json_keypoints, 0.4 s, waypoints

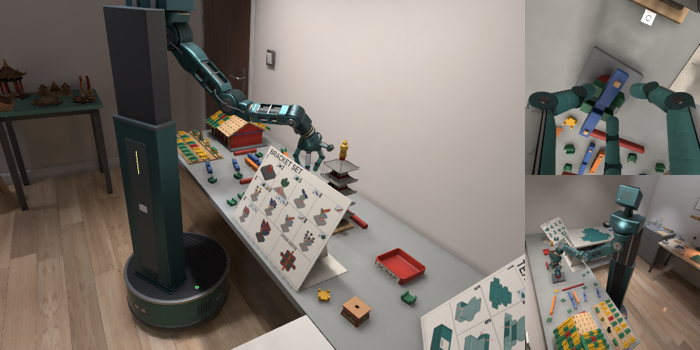R 179 -576 134, 4 -2 -100, -78 62 -5, 51, tips 0 -34 153, 30 17 153, -29 17 152. Base. Camera -997 -1025 729, 78 43 -45, 51 -86 5
{"arm": {"points": [173.8, -572.6, 253.5, 206.7, -597.9, 135.4, 151.1, -553.3, 131.9], "thumb": [0.0, -33.9, 152.8], "index": [29.7, 17.1, 152.7], "middle": [-29.2, 16.9, 152.3]}, "base": [0.0, 0.0, 0.000]}

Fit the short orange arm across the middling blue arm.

{"arm": {"points": [208.4, -528.6, 268.9, 245.1, -547.8, 150.7, 181.2, -515.6, 147.4], "thumb": [0.0, -34.4, 153.2], "index": [29.2, 17.0, 152.7], "middle": [-29.5, 17.5, 152.3]}}
